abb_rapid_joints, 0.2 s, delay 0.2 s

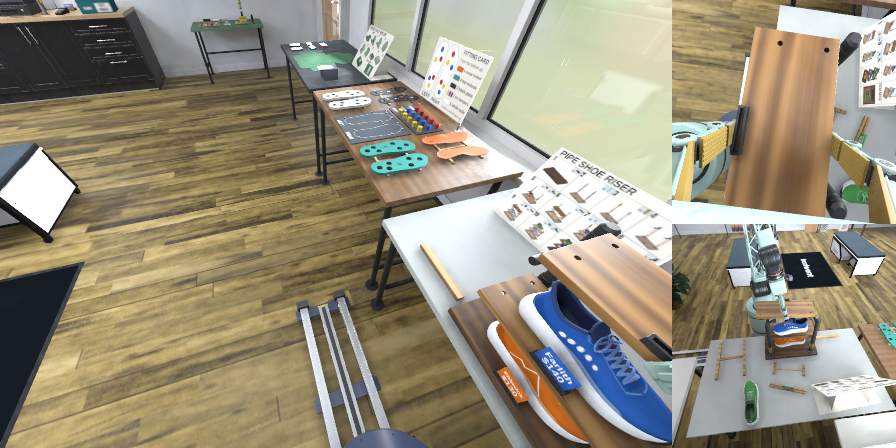R joints 21 -7 137 15 48 95, 403 -68 381, 12 17 -98, 81 -58 0, 156. Torso joints 23. Base. Head 37 48. Camera 43 258 731, 53 41 -74, 61 -80 0
MoveAbsJ [20.5,-6.7,137.1,15.5,47.9,94.9], vmax, fine, tool0;
g_MoveTo 156.0;
Set_torso [23.1];
Set_base [0.0,0.0,0.0];
Set_head [37.3,47.9];

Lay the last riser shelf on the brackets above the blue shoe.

MoveAbsJ [16.7,-4.4,137.4,18.8,44.3,95.7], vmax, fine, tool0;
g_MoveTo 146.4;
Set_base [0.0,0.1,0.0];
Set_head [37.2,47.9];
